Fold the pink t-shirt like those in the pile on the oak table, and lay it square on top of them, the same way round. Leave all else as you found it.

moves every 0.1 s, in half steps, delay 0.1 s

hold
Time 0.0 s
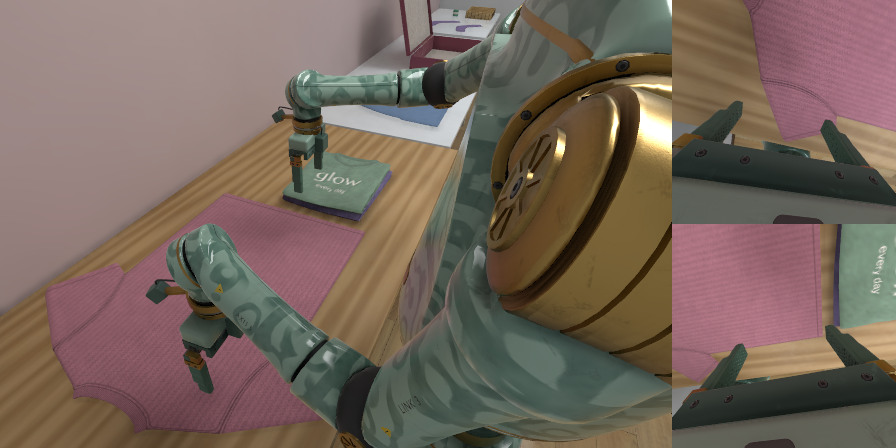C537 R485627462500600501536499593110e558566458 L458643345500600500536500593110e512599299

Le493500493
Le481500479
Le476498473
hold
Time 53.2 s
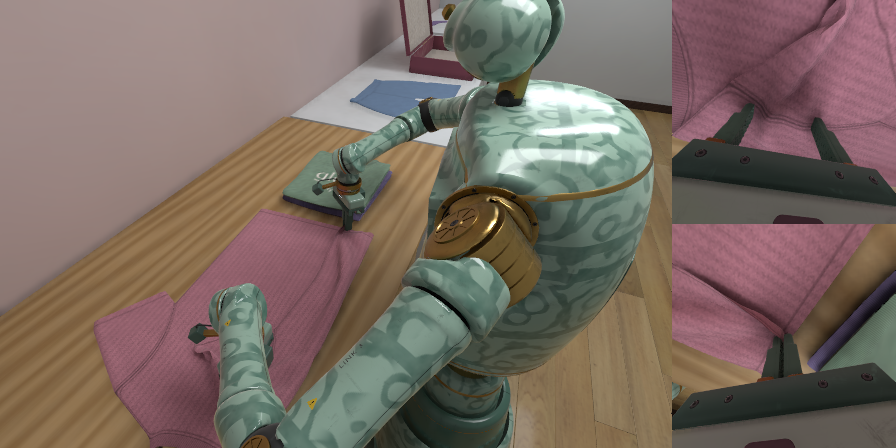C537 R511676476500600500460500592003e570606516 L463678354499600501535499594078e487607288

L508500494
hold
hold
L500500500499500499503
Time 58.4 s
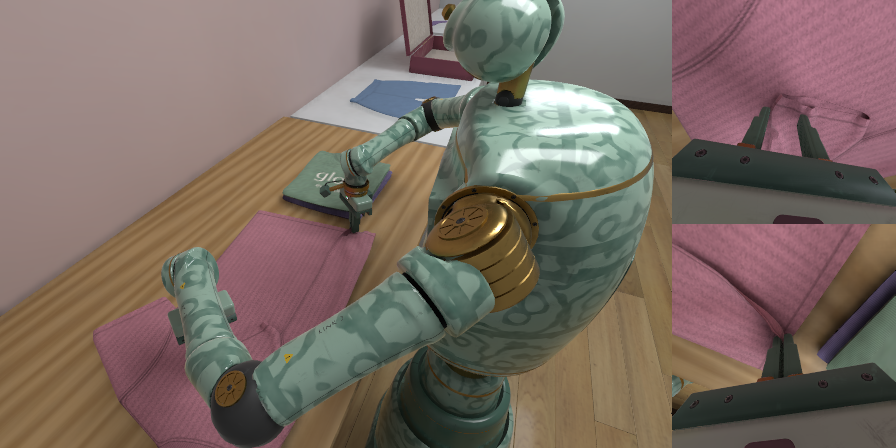C537 R516676474500600500460500592003e572606517 L440675370500600500585500552039e477610308

L500520500
L500512500
L500504500500500500497
L501500499500500500508
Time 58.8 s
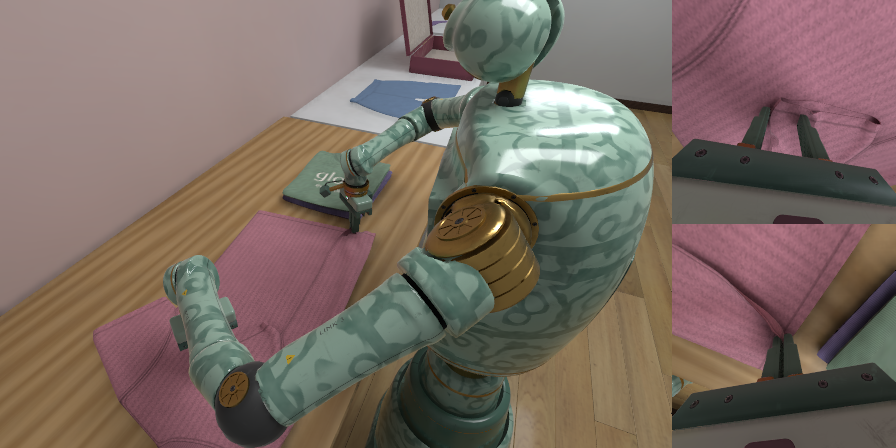C537 R516676474500600500460500592003e572606517 L440678370500600500586500551039e478612309

L501500499500500500490
hold
L500498500500500500505
hold
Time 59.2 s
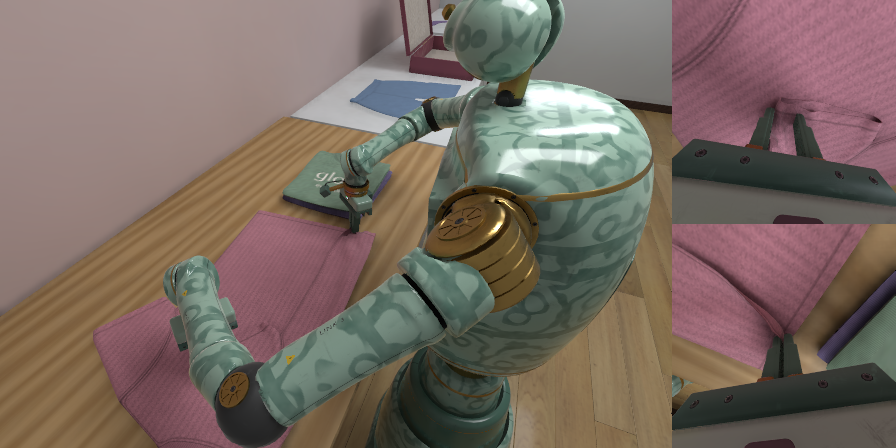C537 R516676474500600500460500592003e572606517 L440678369500600500586500551028e478612309

hold
hold
L501500501500500500490
hold
hold
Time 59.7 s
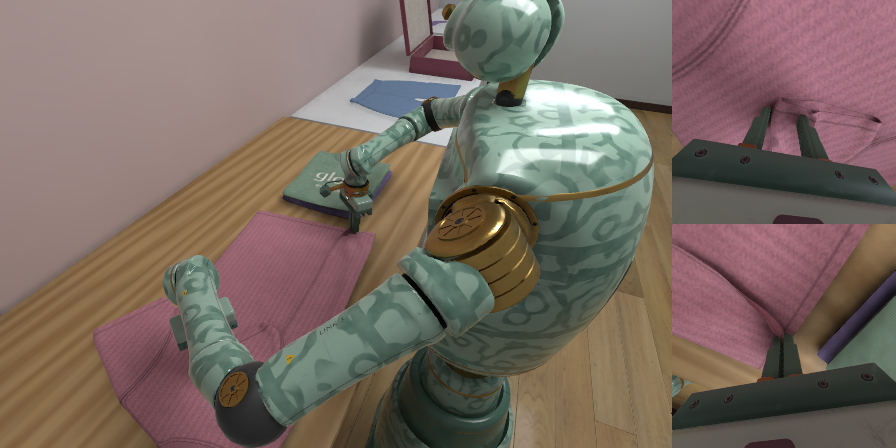C537 R516676474500600500460500592003e572606517 L440678370500600500586500551034e478612309

hold
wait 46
L501498499500500500490
hold
hold
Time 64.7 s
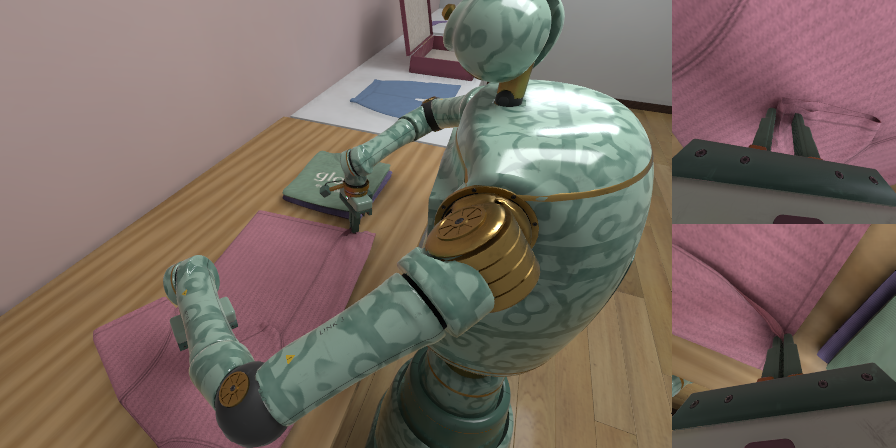C537 R516676474500600500460500592003e572606517 L440678370500600500586500551018e478612309

L500500500
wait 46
L500500500500500503491
hold
L501498499500500500500
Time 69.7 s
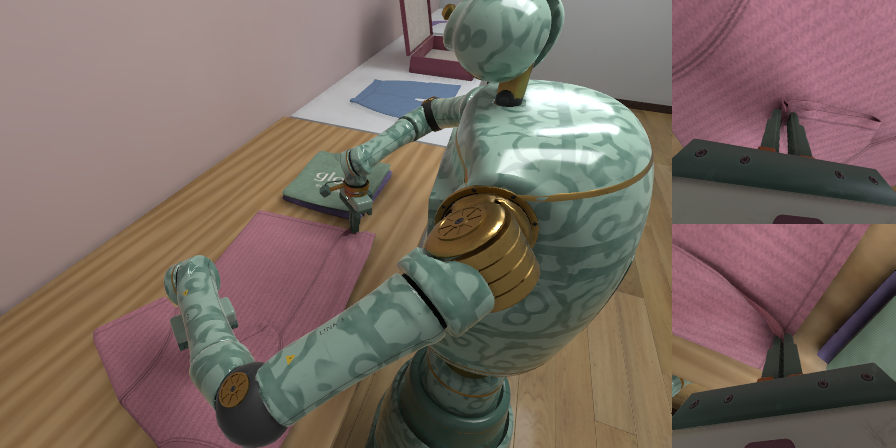C537 R516676474500600500460500592003e572606517 L440678370499600500586501551009e478612309

L501498499500500500497
L500500500500500500500
L500500500500500500505
hold
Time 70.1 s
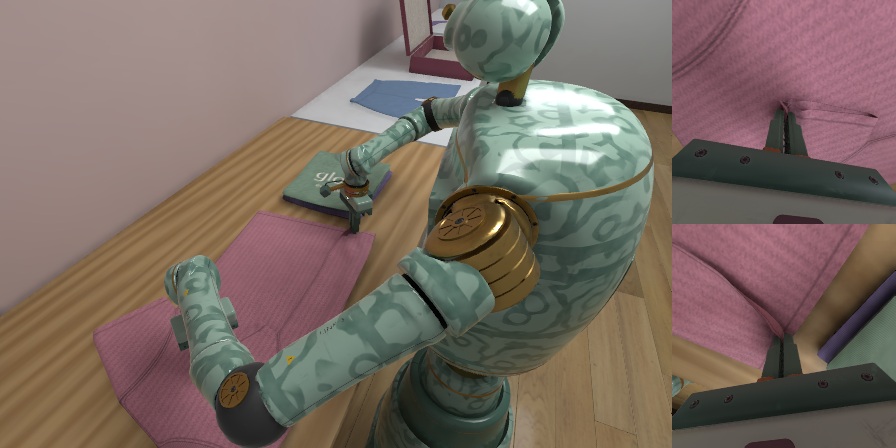C537 R516676474500600500460500592003e572606517 L440678370499600500586500551004e478612309

hold
L501500499500500500495
hold
hold
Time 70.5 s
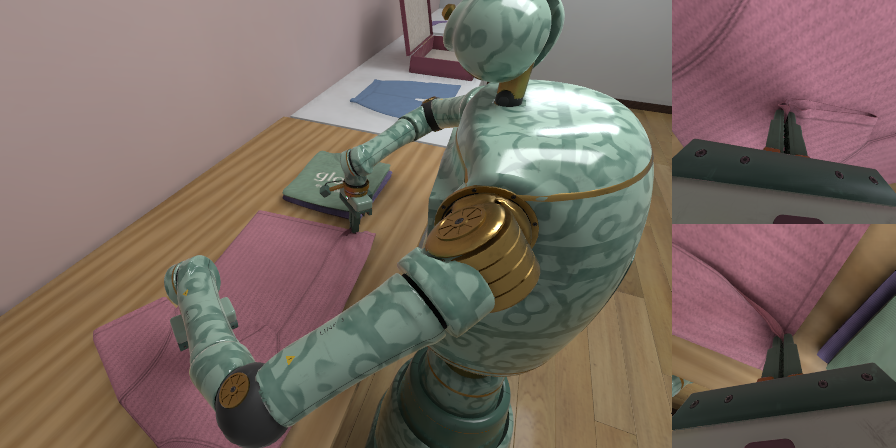C537 R516676474500600500460500592003e572606517 L440678370499600500586501551003e478612309

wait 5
R500494500 L503488497503498500500
R500488500 L507474496504498501500
R501482501 L510464493504496501500
R503482503 L513460490506494503500
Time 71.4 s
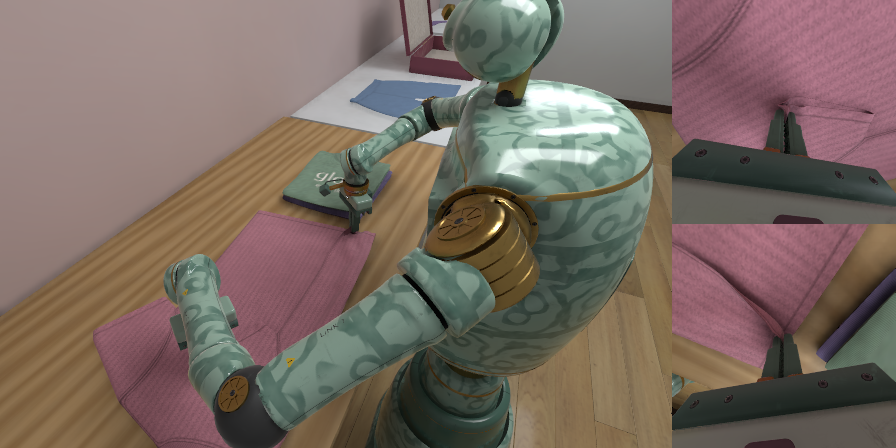C537 R516675474500600500460500592003e572605517 L440676369499600502586500552003e478611307

R501482501 L515460490506494503500
R501482501 L520460488506496503500
R504484501 L520460486506496503500
R506484500 L520462486506494503500
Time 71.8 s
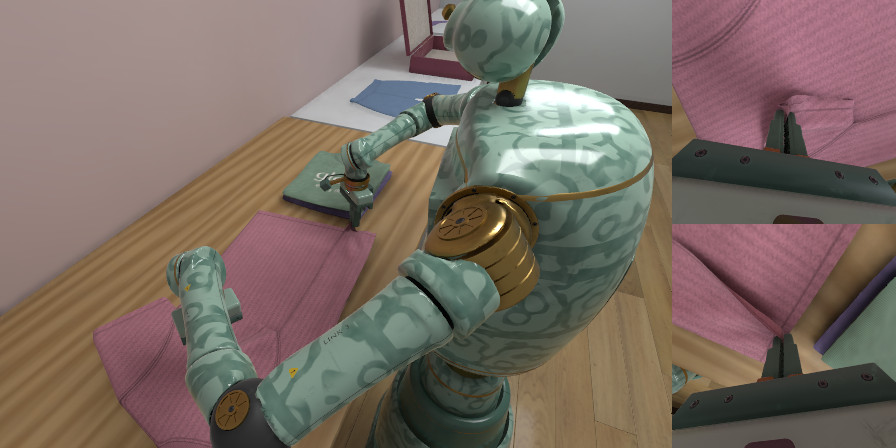C537 R516671475500600500460500592003e573603518 L444667367496600506584500555003e479607300

R508484497 L522464486506494503500
R510486498 L524466484506494503500
R510488498 L522470486504496501500
R507490498 L520476488504496501500
